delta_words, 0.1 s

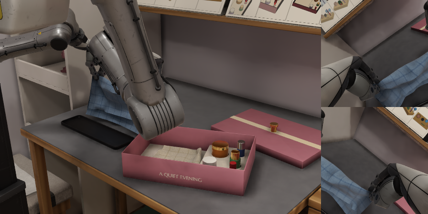R -53 436 1253, 1 100 1, 64 -2 77, 0, tips 18 45 132, 26 58 135, 7 56 133, -11 47 60. L -227 437 1399, 1 100 1, -64 2 -77, 0, tips 17 -43 133, 25 -57 135, 6 -55 134, -11 -46 60. Base. Camera 595, -1 37 93, 100 3 0

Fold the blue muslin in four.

R left 31 down 9 near 15 tipnear 1 cw 3t500506498i498495497m500498499r500500500 L left 21 down 8 near 4 cw 3t500493498i499506497m500503499r500500500 B500500500
